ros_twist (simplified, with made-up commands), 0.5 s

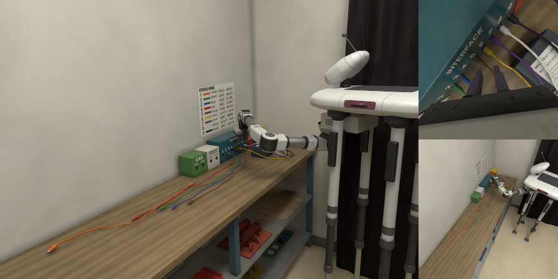R 804 149 115, 39 -16 -90, -39 -92 0, 26. Base. Camera -655 1452 668, 79 -56 -26, -59 -80 -7

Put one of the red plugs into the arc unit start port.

twist: {linear: {x: -0.059, y: 0.130, z: 0.001}, angular: {x: 0.00, y: 0.01, z: -0.69}}
gripper: {position: 0.026}
cmd_vel: {linear: {x: 0.000, y: 0.000}, angular: {z: 0.000}}
